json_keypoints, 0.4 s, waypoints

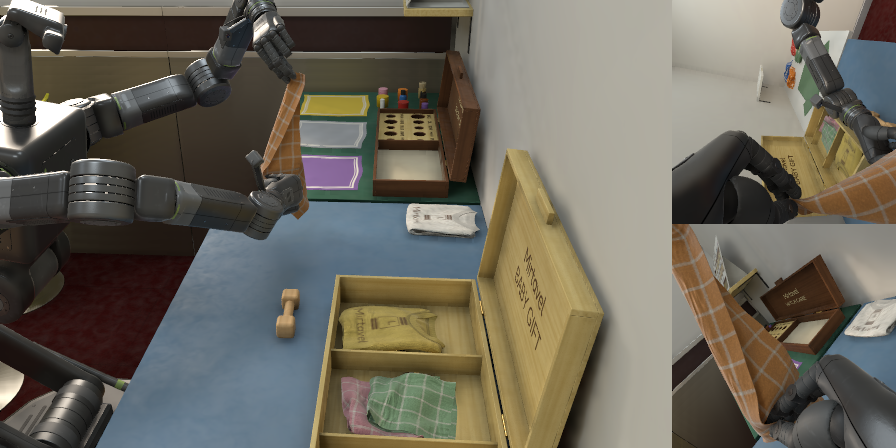R 538 81 978, -54 81 -23, 83 55 0, 0, tips 14 40 125, 24 47 125, 6 47 125, -10 43 56, -22 42 51. L 582 133 1198, 60 -24 -76, 13 97 -20, 0, tips 12 -38 125, 23 -49 125, 7 -51 125, -10 -43 56, -22 -42 51. Base. Camera 796 -1199 1561, -8 88 -47, 100 8 -1
{"right": {"points": [602.5, -15.8, 1005.8, 529.6, 75.9, 977.9, 546.3, 86.9, 978.0], "thumb": [14.2, 40.2, 124.6], "index": [24.4, 46.8, 124.6], "middle": [6.2, 47.1, 125.1], "ring": [-9.7, 42.8, 55.9], "little": [-21.8, 41.7, 50.6]}, "left": {"points": [509.1, 161.7, 1289.5, 583.1, 142.6, 1196.4, 580.4, 123.2, 1200.4], "thumb": [12.4, -38.0, 125.0], "index": [23.5, -48.6, 125.0], "middle": [7.0, -50.9, 125.3], "ring": [-9.8, -43.0, 55.8], "little": [-21.8, -41.5, 50.7]}, "base": [0.0, 0.0, 0.000]}

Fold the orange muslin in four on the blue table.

{"right": {"points": [561.5, -35.2, 1022.0, 513.4, 68.6, 984.3, 532.6, 75.5, 984.3], "thumb": [19.5, 74.0, 107.2], "index": [17.7, 31.6, 116.8], "middle": [3.8, 31.9, 115.1], "ring": [-9.8, 43.0, 55.8], "little": [-21.1, 40.8, 51.3]}, "left": {"points": [509.9, 155.7, 1287.9, 582.2, 145.0, 1192.2, 581.6, 125.4, 1196.0], "thumb": [16.9, -57.1, 117.9], "index": [21.2, -41.5, 122.0], "middle": [5.7, -42.9, 121.4], "ring": [-9.9, -43.3, 55.7], "little": [-21.4, -41.5, 50.7]}, "base": [0.0, 0.1, 0.000]}
